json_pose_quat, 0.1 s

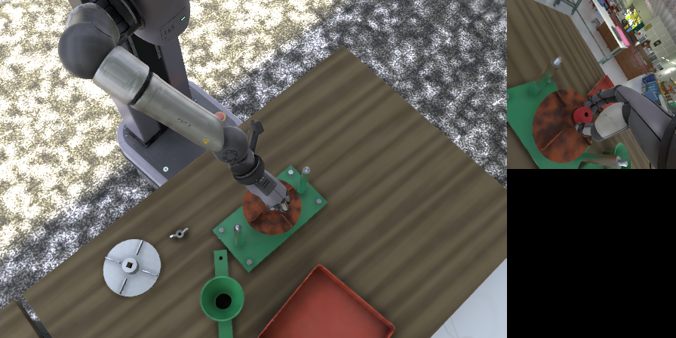R 574 -162 138, 0 0 -100, 100 9 0, 27, tips 13 19 104, 21 59 105, 5 58 106, -8 36 47. Base. Camera 766 -439 1139, -25 28 -93, 74 67 0
{"arm": {"position": [0.574, -0.162, 0.138], "rotation": [0.001, -0.676, -0.737, 0.001], "gripper": 0.027, "thumb": [0.013, 0.019, 0.104], "index": [0.021, 0.059, 0.105], "middle": [0.005, 0.058, 0.106], "ring": [-0.008, 0.036, 0.047]}, "base": [0.000, 0.000, 0.000]}

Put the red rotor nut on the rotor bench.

{"arm": {"position": [0.574, -0.162, 0.137], "rotation": [0.002, -0.682, -0.731, 0.001], "gripper": 0.029, "thumb": [0.013, 0.018, 0.104], "index": [0.020, 0.059, 0.105], "middle": [0.005, 0.059, 0.106], "ring": [-0.008, 0.035, 0.051]}}
